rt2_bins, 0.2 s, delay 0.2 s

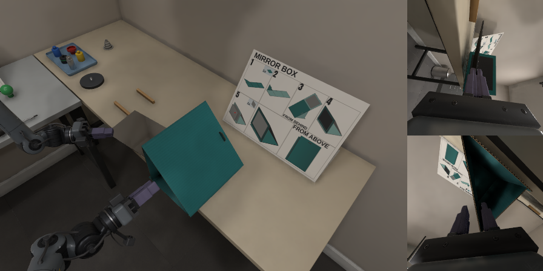R 294 -46 109, 98 21 0, -15 68 -72, 30. L 274 296 34, 88 -47 0, 0 0 100, 2. Base. Camera 216 -435 776, 36 54 -76, 83 -55 0

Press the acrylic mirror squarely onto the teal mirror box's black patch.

0 134 128 138 145 147 133 65 128 121 137 114 137 140 255 128 128 128
